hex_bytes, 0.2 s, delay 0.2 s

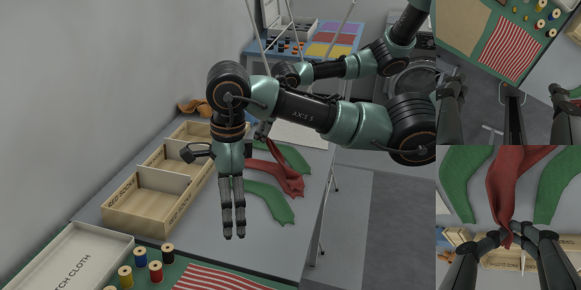R 134 660 1211, -24 95 20, -37 11 -92, 0, tips 0 -9 144, 12 8 145, -12 9 146. L 13 488 630, 0 100 0, -13 0 99, 126, tips 0 75 145, 12 -74 147, -12 -74 147. Base. Camera 800, -1 50 87, 100 1 0

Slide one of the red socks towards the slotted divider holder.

79A7D58C77E384D7E4FFF800800800800800800800800800800800800800800800000800800800800800800800800800800800800
